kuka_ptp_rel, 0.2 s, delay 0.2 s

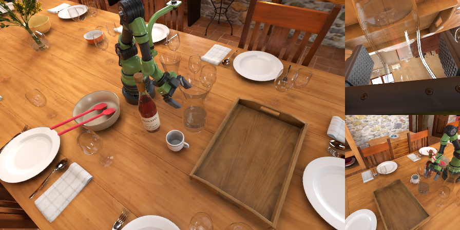R joints 18 30 145 -28 -47 32, 296 -20 938, 65 22 -72, -12 97 19, 94. Camera 608 -468 1519, -39 47 -79, 82 56 -8

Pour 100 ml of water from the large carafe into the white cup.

PTP_REL {A1 0.23, A2 3.91, A3 -0.07, A4 5.62, A5 -9.59, A6 -2.39}
